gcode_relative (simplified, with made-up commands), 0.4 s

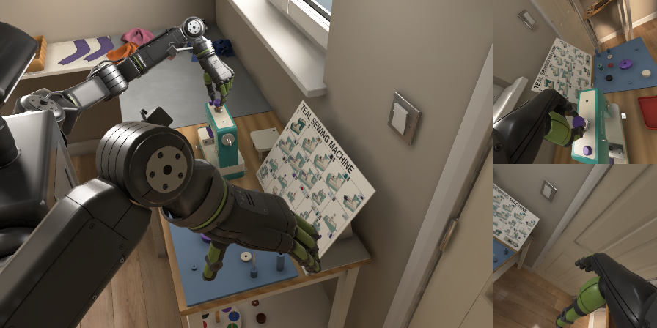R 361 -333 511, 0 0 -100, 100 0 0, 96, tips 15 -12 123, 21 106 124, 4 106 125, -13 107 122, -28 104 102. L 501 471 247, 0 0 -100, -51 86 0, 9, tips 16 -30 124, 15 -63 125, 7 -45 63, -10 -42 57, -22 -41 51. Base. Camera 261 -632 930, 22 73 -64, 96 -30 -1

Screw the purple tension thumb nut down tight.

T2 G91 G1 X0.0 Y-0.3 Z0.0 A-0.2 B-0.1 C-0.8 S0.0
T2 M100 (thumb) -1.6 14.9 5.4
T2 M100 (index) -2.4 -13.7 5.7
